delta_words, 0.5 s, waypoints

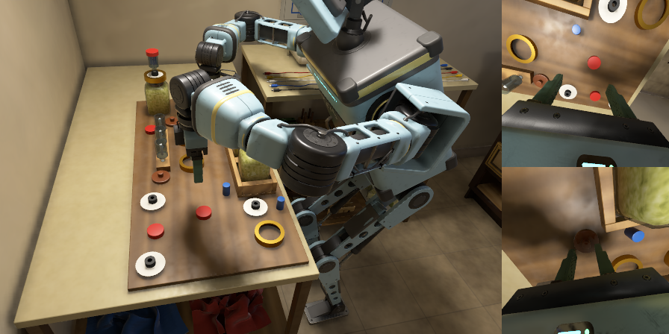R -105 669 1096, -1 100 0, 20 0 -98, 35. L -104 574 683, 0 100 -1, 23 -1 -97, 81. Base. Camera 735, 3 64 77, 100 -5 0

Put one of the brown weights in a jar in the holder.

R right 3 down 27 near 2 L right 0 B500500500
